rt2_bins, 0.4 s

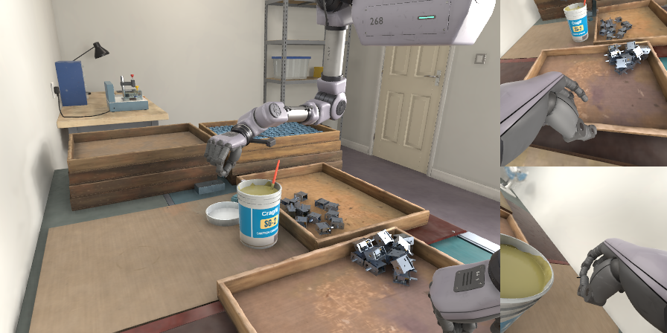R 465 -240 174, 56 12 -82, 76 33 56, 0, tips 15 41 108, 21 50 109, 5 44 65, -12 41 58, -28 39 53. L 439 334 106, -39 13 -91, -17 96 21, 31, tips 15 -15 124, 23 -78 126, 5 -43 74, -11 -40 66, -27 -37 60. Base. Camera 934 411 476, -63 -71 -33, -75 66 0

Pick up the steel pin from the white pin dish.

0 143 156 153 110 97 174 255 128 128 128 128 128 128 128 128 128 128 128 128 128 128 128 128 128 128 128 128 128 172 128 128 128 128 128 128 128 128 128 128 128 128 128 128 128 128 128 128
